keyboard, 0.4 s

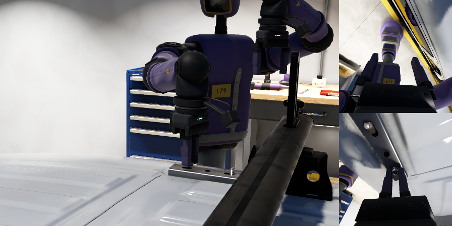R 45 258 841, 0 100 0, -62 0 -78, 12. L 246 104 1082, 0 100 0, -91 0 -41, 68. Camera 1295, 0 20 98, 100 -2 0

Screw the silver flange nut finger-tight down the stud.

R> e47 x12 L> a1 s1
